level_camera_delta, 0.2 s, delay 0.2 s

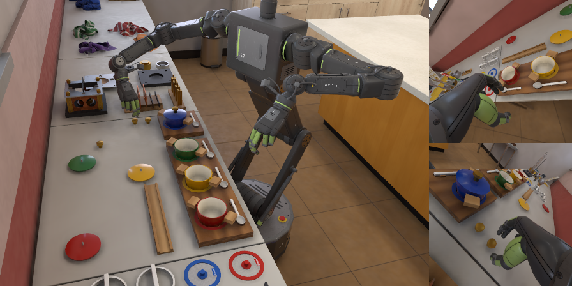R -336 873 1520, 0 100 0, 52 0 -85, 46, tips 15 16 124, 24 77 125, 7 77 125, -10 40 66, -21 39 60. L 188 706 1033, 1 100 0, 73 0 68, 52, tips 15 -13 124, 24 -81 126, 6 -80 125, -10 -40 66, -22 -39 60. Base. Camera 936, 2 56 83, 100 -4 0

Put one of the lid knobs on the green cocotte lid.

R503509496500500500501t500500500i500500500m500500500r499500500l500500499 Lt500500500m500500500r500500500l500500500 B500500500
